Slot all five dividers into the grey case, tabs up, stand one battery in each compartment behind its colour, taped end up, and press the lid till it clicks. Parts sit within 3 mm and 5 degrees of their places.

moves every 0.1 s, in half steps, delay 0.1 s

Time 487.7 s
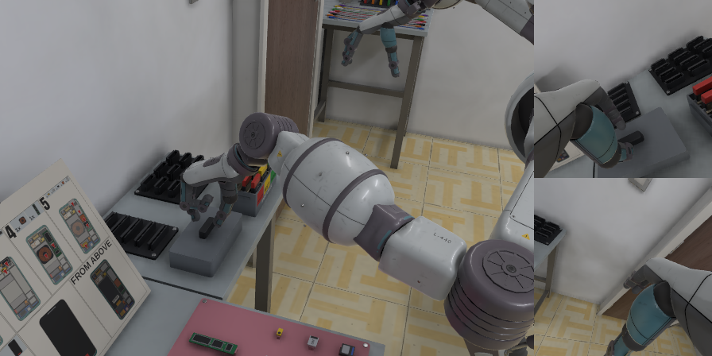C531 R576621597500600500416500555119t521486652i530630654m506630655e663580679 L477662476494600501597506477014t521466653i523417655m508446593e585625385

L500522500t500499500i501504499
L500514500i500503499
L500506500t500495499i501506499m500500499
Lt501490498i502510498m500500496
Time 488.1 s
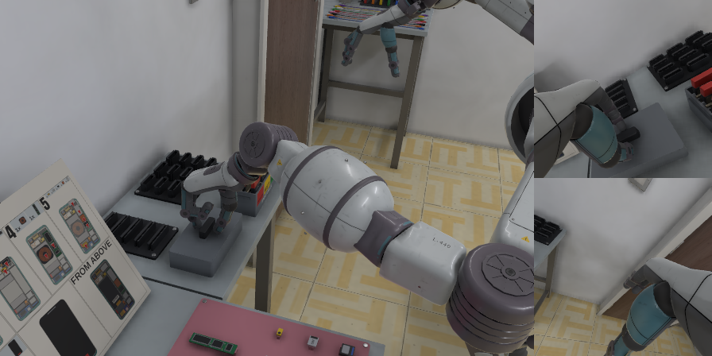C531 R576621597500600500416500555119t521486652i530630654m506630655e663580679 L477665476494600502597506477012t521466653i523420654m508446593e585626385

Lt501484496i502515496
Lt502479494i503520493m500500496
Lt502481494i503519493m500500496
Lt502480493i503519492m500500496
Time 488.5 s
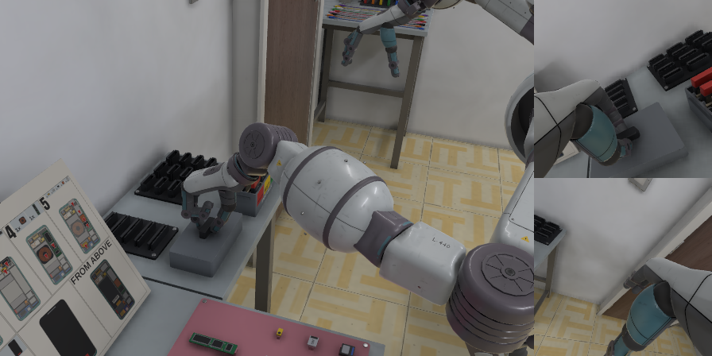C531 R576621597500600500416500555119t521486652i530630654m506630655e663580679 L477666476494600501597506477001t522458652i524428653m508446588e585626385

Lt502479493i503520492m500500496
Lm500500496
Lm500500496
hold
